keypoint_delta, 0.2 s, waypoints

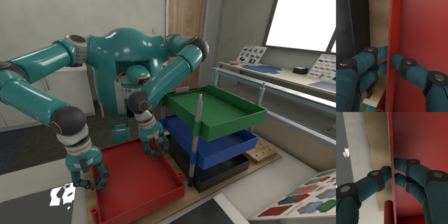R -218 438 347, 6 100 3, 88 -7 46, 0, tips 0 -7 145, 12 7 147, -12 7 146. L -24 436 497, 26 96 12, -84 29 -45, 0, tips 0 7 145, 12 -7 146, -12 -7 146. Base. Camera 516, 1 46 89, 100 -2 0

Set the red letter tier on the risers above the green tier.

R497452498t500525484i500478488m500481490 L496453499501500500501500500t500476485i500519490m500520489 B500500500
